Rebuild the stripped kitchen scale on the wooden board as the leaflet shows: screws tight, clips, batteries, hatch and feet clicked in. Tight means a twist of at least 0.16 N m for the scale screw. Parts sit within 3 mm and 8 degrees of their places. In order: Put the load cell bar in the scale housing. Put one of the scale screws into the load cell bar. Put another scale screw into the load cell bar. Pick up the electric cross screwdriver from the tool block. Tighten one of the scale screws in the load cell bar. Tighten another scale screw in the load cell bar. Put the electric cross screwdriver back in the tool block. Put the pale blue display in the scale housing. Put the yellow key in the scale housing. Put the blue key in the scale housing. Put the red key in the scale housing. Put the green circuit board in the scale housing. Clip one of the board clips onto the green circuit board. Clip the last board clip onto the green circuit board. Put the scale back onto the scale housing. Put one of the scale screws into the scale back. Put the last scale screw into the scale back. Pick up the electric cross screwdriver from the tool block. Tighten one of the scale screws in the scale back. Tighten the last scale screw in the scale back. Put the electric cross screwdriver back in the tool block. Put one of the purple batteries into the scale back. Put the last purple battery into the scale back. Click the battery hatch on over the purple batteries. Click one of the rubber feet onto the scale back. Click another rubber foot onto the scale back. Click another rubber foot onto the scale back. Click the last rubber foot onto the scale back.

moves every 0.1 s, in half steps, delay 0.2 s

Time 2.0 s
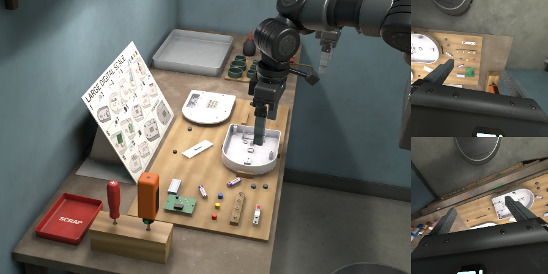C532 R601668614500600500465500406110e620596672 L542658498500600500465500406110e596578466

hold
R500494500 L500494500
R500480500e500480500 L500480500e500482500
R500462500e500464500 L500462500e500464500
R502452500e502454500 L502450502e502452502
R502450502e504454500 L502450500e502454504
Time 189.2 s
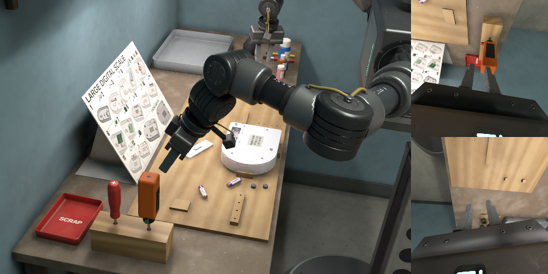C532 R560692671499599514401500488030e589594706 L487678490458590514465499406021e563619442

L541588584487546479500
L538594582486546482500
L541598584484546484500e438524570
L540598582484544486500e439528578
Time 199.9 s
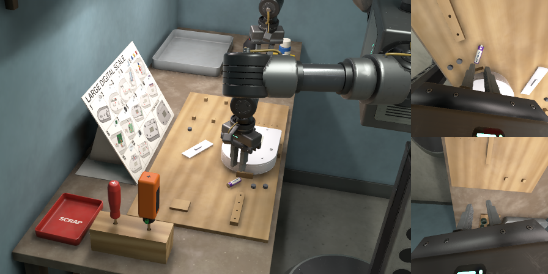C532 R560692671499599514401500488030e589594707 L535726553500600500428500570021e528626501

L500508502
hold
hold
hold
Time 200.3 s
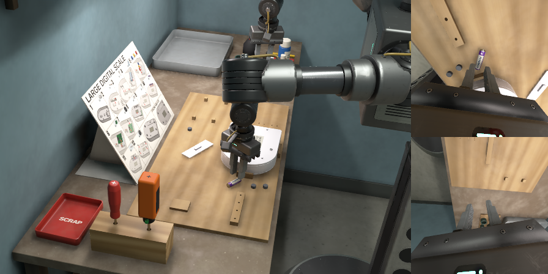C532 R560692671499599514401500488030e589594707 L535730552500600500430500571021e528629500

hold
hold
L495506491500504500500
L488514481500508500500
L488522483
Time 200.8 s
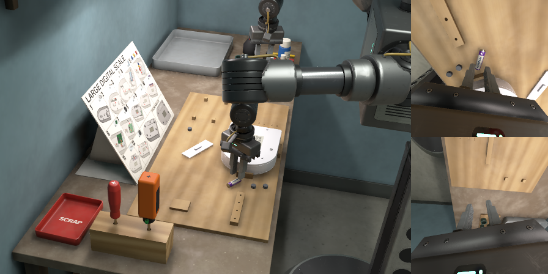C532 R559692671499599514401500488030e589594707 L534730552500600500429500571021e528629500

L493524493
L500516498
hold
hold
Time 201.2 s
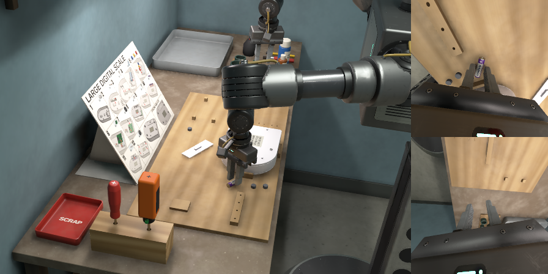C532 R559692671499599514401500488030e589594707 L532734549500600500432500573021e528632498

L500500500498500500479
hold
L500500500500500500500
hold
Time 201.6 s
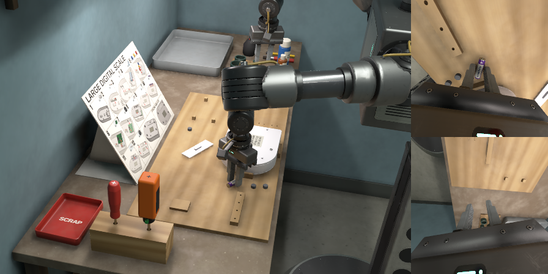C532 R560692671499599514401500488030e589594707 L533735549500600500432500573021e528632498

hold
hold
L500474500
L500448502500504500500
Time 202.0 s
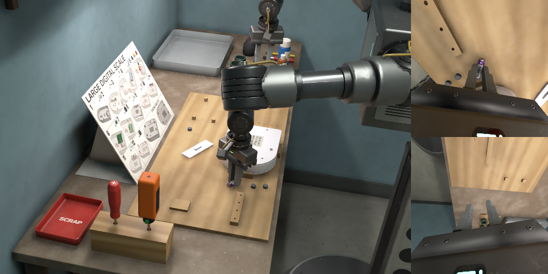C532 R559692671499599514401500488030e589594707 L533735549500600500432500573013e528632498

L500426514500518500500
L501420528500536500500
L503436544500556500500e499444538
L502464552498568500500e497460555
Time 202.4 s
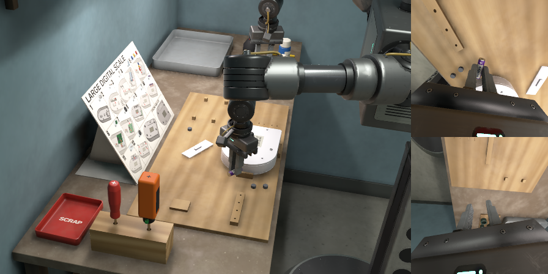C532 R559692671499599514401500488030e589594707 L532723551500600500439500579013e528626498

L501484556498572500500
L501492558500574498500
L503496556502574498500
L503496556502574500500
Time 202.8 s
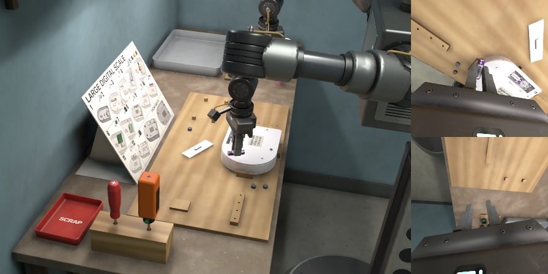C532 R560692671499599514401500488030e589595706 L533716562500600499484501599013e528617508

L503496556502574502500
L503498556500574502500e503488560
L503500558500574500500e506488562
L503500558500574500500e510486563
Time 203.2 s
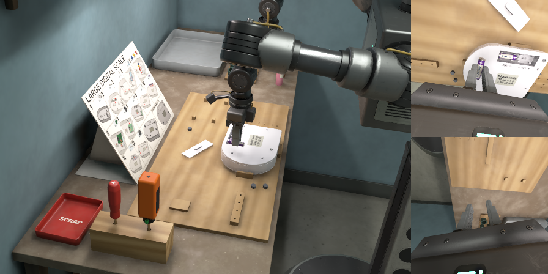C532 R560692671499599514401500488030e589594706 L534715574500600500537500593013e528616519

L503502556500574500500
L503502556500574500500
L503502556502574500500
L503504556502574500500
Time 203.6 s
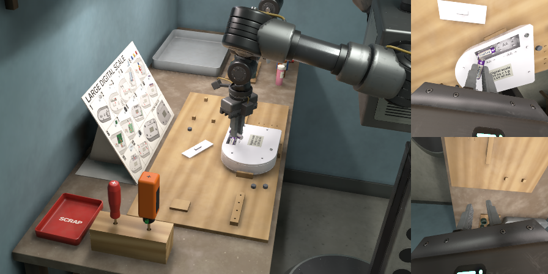C532 R559692671499599514401500488030e589595706 L534716586500600500580500560013e530613533

L503504554500574502500
L502506552500570502500
L502510546500560500500
L502514536500548500500
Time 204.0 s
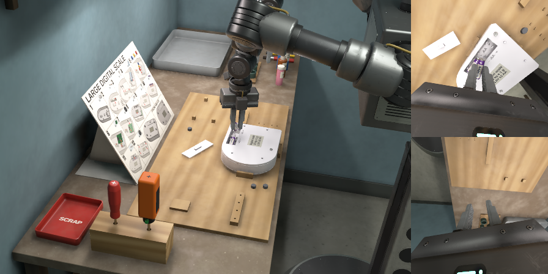C532 R559692671499599514401500488030e589594706 L535716597500600500599500510013e533613545

L501514524502532500500
L500510514502520500500
L500514504
L502520500
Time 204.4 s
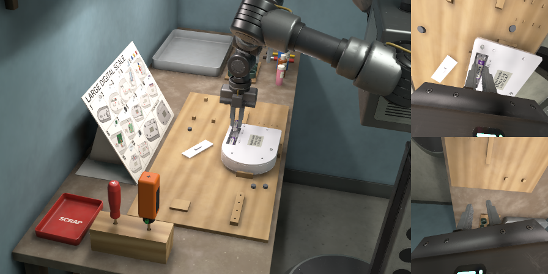C532 R560692671499599514401500488030e589594706 L535719605500600500598500479013e536614553

L500516500500500500500
hold
hold
hold
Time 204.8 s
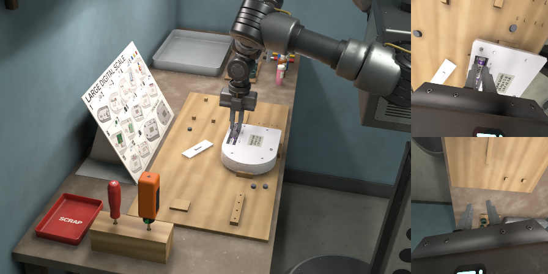C532 R559692671499599514401500488030e589594706 L535722605500600500597500477013e536616554

hold
L502506498
L501514496
L501512496
L500506498
hold
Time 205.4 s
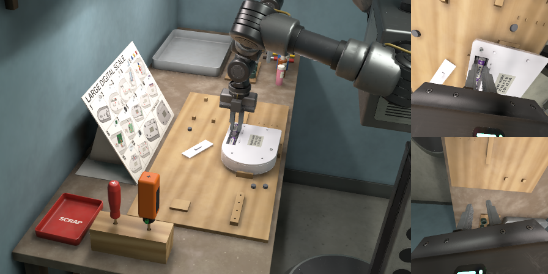C532 R560692671499599514401500488030e589594707 L535724605500600500597500477013e536617554

hold
hold
L500500500500500500514
L500500500500500500504
hold
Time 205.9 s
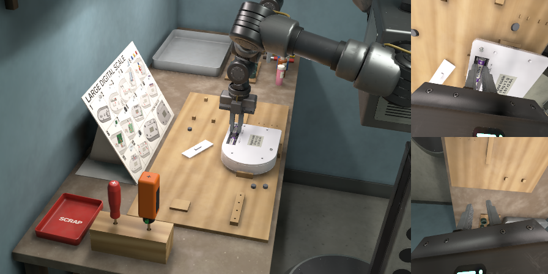C532 R560692671499599514401500488030e589594707 L535724604500600500597500477013e536618554

hold
hold
hold
L500494500
L500484500
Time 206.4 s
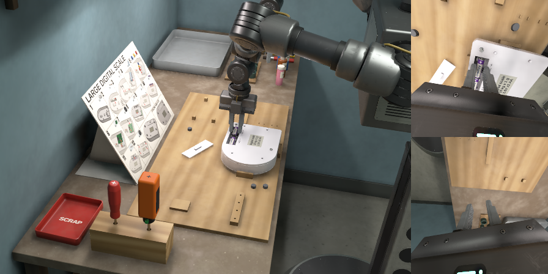C532 R560692671499599514401500488030e589594707 L535725604500600500597500477017e536618554

L500484500
L502492500
hold
hold
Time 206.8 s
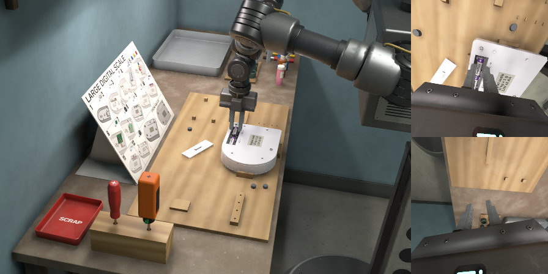C532 R560692671499599514401500488030e589594706 L535722605500600500597500477017e536616554

hold
L498498500500500500483
hold
hold
hold
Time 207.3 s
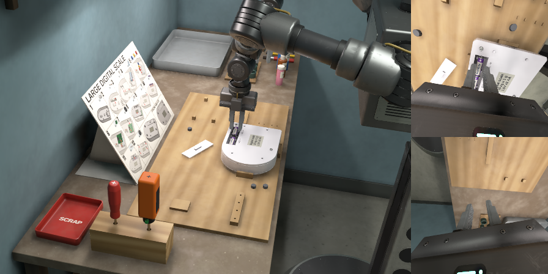C532 R559692671499599514401500488030e589594706 L535722605500600500597500477017e536616554

hold
hold
L500504500
L500510500
L500512500
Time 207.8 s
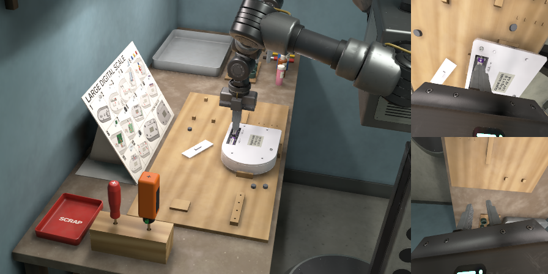C532 R559692671499599514401500488030e589594707 L535722605500600500597500477000e536616554

L500514500
L500514500
L502516500e503506510
L502514500e503504508
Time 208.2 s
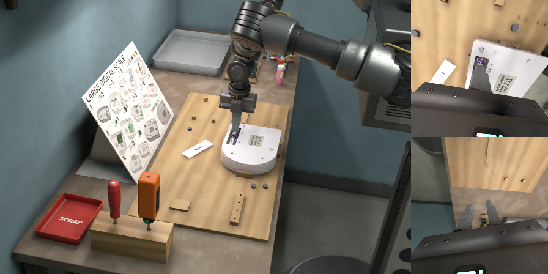C532 R560692671499599514401500488030e589594707 L535724605500600500597500477000e536618555

L500510500
hold
hold
L500488500
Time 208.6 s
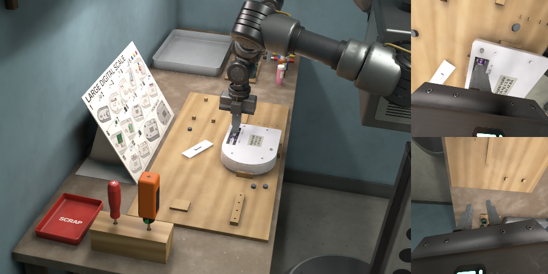C532 R560692671499599514401500488030e589595707 L535725605500600500597500477000e536618555

L498468498500502500518
L479460491500510500500
L459468479500522500500
L436480468500532500500e490486469
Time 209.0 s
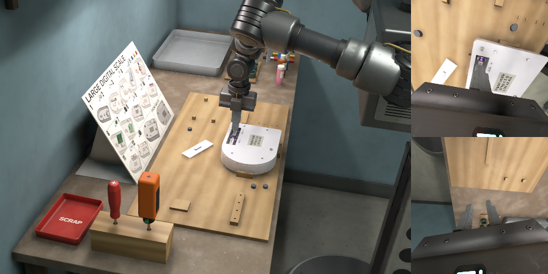C532 R559692671499599514401500488030e589595706 L534721604500600500597500475000e536615555

L420494459500540500500e486502466
L414516458500542500500e482528466
L419538462500542500500e480554472
L432544468500536500500e483560478
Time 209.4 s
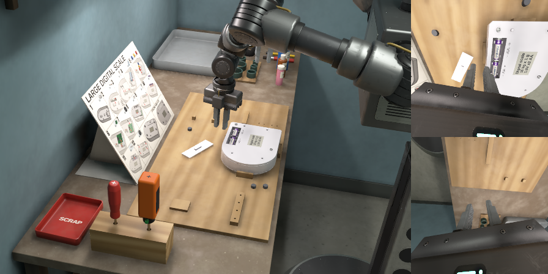C532 R560692671499599514401500488030e589594707 L523718599500600500590500456018e534612549

L444542473500528500500e491552489
L464532482500518502500e495536495
L480520488500510502500e497526494
L491512495500506502500
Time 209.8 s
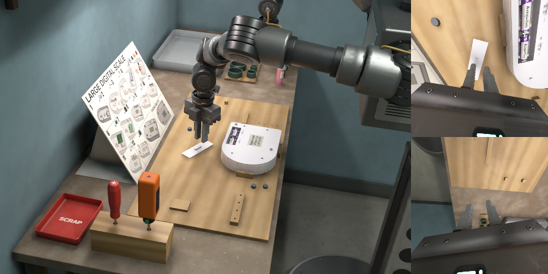C532 R559692671499599514401500488030e589594707 L507727591501600500574500433018e531623544

L498510498
L500506500
hold
hold
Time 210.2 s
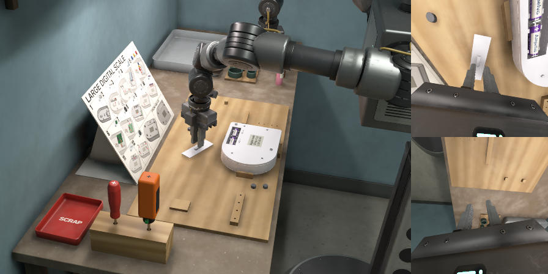C532 R560692671499599514401500488030e589595707 L505730590500600500572500430018e531627543

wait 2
L501508508500494500500
L502518516500492500500
L504524516500494500500
L501520508
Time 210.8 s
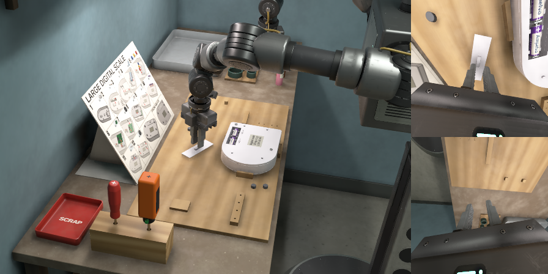C532 R560692671499599514401500488030e589595706 L505730591500600500573500432018e531628544

L500512500
hold
hold
hold
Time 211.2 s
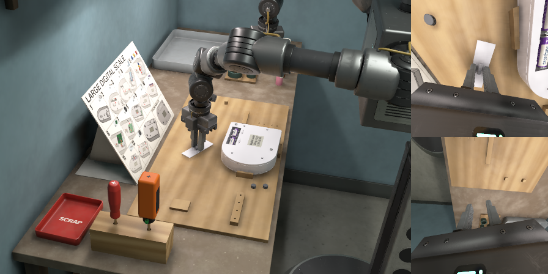C532 R559692671499599514401500488030e589595706 L505734593500600500575500434018e532631547

L500500502500500500482
hold
hold
hold
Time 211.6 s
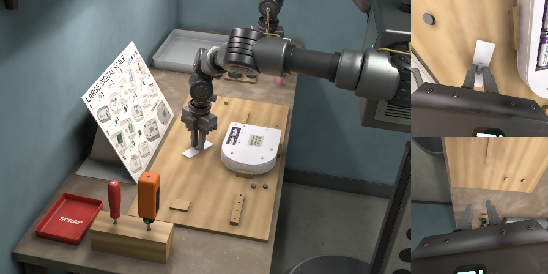C532 R560692671499599514401500488030e589595706 L505734593500600500575500434018e531631547

hold
hold
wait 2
L500476498
L504450500500498500500
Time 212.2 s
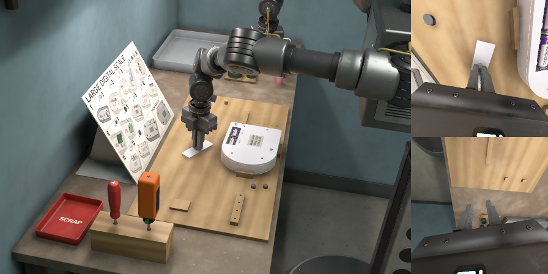C532 R559692671499599514401500488030e589595706 L505735593500600500575500434007e532631547

L527420505500486500500
L558408511500472498500
L585434516498460498500
L599476520498452498500
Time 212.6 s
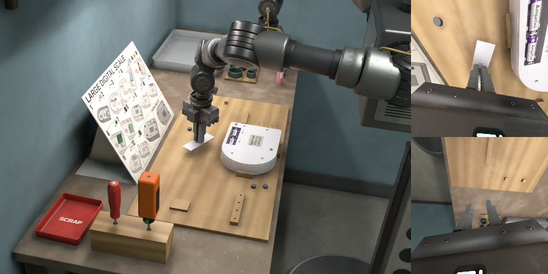C532 R559692671499599514401500488030e589595707 L507725593500600501577501437007e531624544

L593502519500454500500
L577510517500462500500
L554516511500474498500
L533516506500484498500
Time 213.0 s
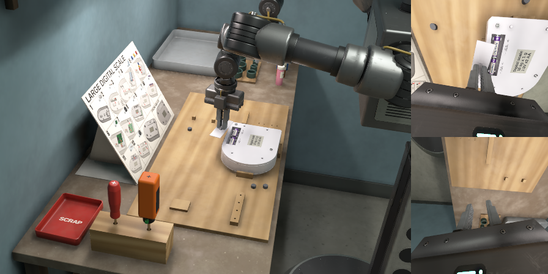C532 R560692671499599514401500488030e589595707 L526717597499600500593501464007e531620542

L516514502
L504512500
L500508500
hold
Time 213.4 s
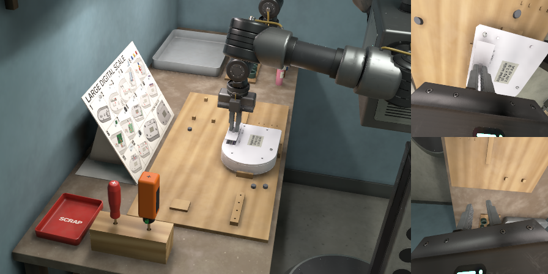C532 R560692671499599514401500488030e589595706 L534720598500600500597500477007e531623544

hold
hold
hold
L500506498
L500512498
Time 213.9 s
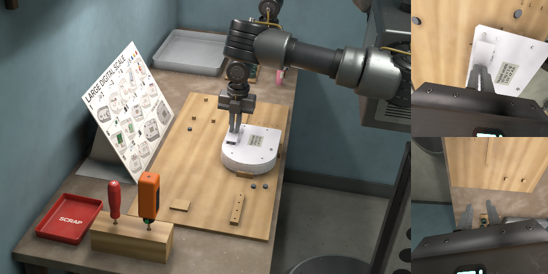C532 R560692671499599514401500488030e589595706 L534721598500600500597500476007e531624544

L500514500
L500512500
hold
hold
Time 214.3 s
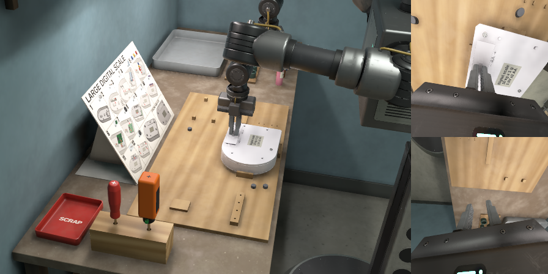C532 R559692671499599514401500488030e589595706 L534723598500600500597500476007e531625544

hold
L500502502500500500514
L500500502500500500508
hold
L500500500
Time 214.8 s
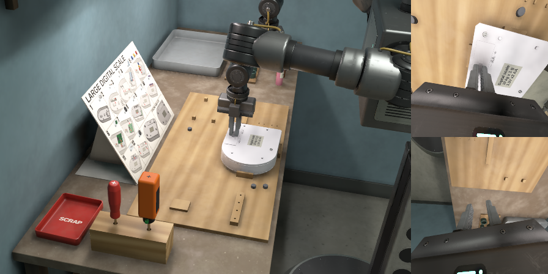C532 R560692671499599514401500488030e589595706 L534724598500600500597500476007e531626544

hold
hold
hold
hold
L500506500
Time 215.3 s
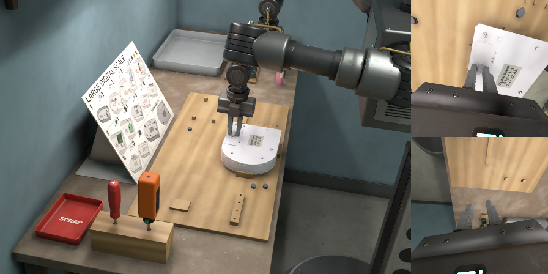C532 R559692671499599514401500488030e589595707 L534724598500600500597500476015e531626544

L500510500
hold
hold
hold
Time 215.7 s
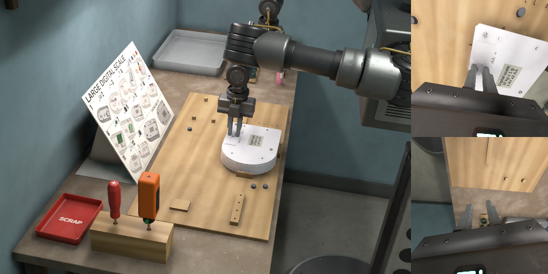C532 R560692671499599514401500488030e589595706 L534724598500600500597500476015e531626544

L500492500
L501474496500500500508
L506464471
L515468442
L521478413
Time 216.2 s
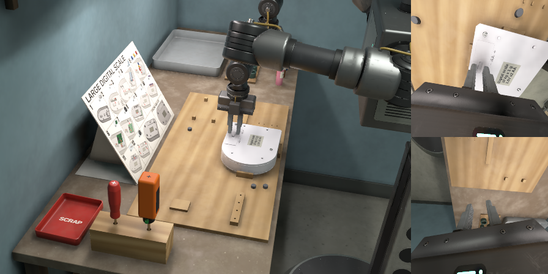C532 R559692671499599514401500488030e589595706 L534721597500600500597500476022e531625544

L525488394
L526494386
L528498384
L528502388e502494403
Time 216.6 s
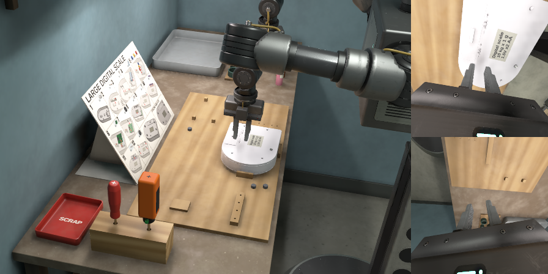C532 R560692671499599514401500488030e589595707 L538717582500600500597501476023e528620528

L527510390e507498406
L524528404
L520546421
L513554444
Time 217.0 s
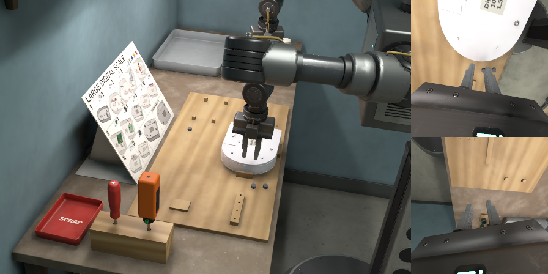C532 R560692671499599514401500488030e589595707 L544718555499600500597501476023e528619506

L506548467
L504532485
L502518498
hold
